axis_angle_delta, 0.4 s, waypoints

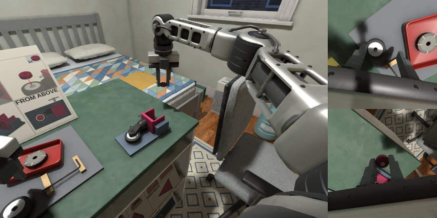R 570 -345 942, 0 0 -100, -47 -88 0, 27. L 416 157 889, 11 17 -98, 83 -56 0, 65. Base. Camera 113 -47 1218, 67 -44 -60, -55 -84 0

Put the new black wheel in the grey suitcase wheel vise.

right position: 0.0 0.0 0.0; gripper: 0.0
left position: -1.5 0.4 -0.8; rotation: 0.08 -0.05 1.00 5.5
base: 0.0 0.0 0.0
